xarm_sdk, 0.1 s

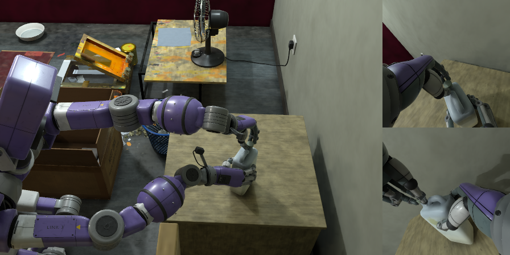R 845 164 652, 43 80 -42, 88 -48 0, 54, tips 16 11 124, 22 80 125, 5 80 125, -12 81 122. L 863 201 718, 24 -3 -97, -58 -81 -12, 16, tips 10 -30 123, 23 -62 125, 6 -61 124, -10 -43 55. Camera 731 -647 1660, -5 69 -72, 100 6 -1
right.set_servo_cartesian([844.9, 163.6, 651.5, 179.7, -65.1, 61.7])
right.set_gripper_position(477)
right.move_thumb(15.9, 11.4, 124.4)
right.move_index(21.8, 80.3, 125.4)
right.move_middle(5.0, 80.4, 124.9)
right.move_ring(-11.7, 80.7, 121.6)
left.set_servo_cartesian([862.6, 201.2, 717.8, -173.2, -12.2, -37.0])
left.set_gripper_position(142)
left.move_thumb(10.3, -30.2, 123.4)
left.move_index(23.2, -61.9, 124.9)
left.move_middle(5.6, -60.6, 123.9)
left.move_ring(-9.9, -43.4, 55.5)

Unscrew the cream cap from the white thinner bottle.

right.set_servo_cartesian([843.8, 164.4, 648.1, 180.1, -64.9, 61.5])
right.set_gripper_position(348)
right.move_thumb(15.1, 46.3, 116.3)
right.move_index(20.3, 61.7, 122.0)
right.move_middle(5.0, 66.9, 121.6)
right.move_ring(-11.7, 76.4, 121.3)
left.set_servo_cartesian([862.6, 201.3, 716.7, -173.2, -12.2, -38.5])
left.set_gripper_position(20)
left.move_thumb(9.3, -30.2, 123.4)
left.move_index(24.2, -61.9, 124.9)
left.move_middle(5.7, -61.6, 123.9)
left.move_ring(-9.9, -42.1, 55.6)
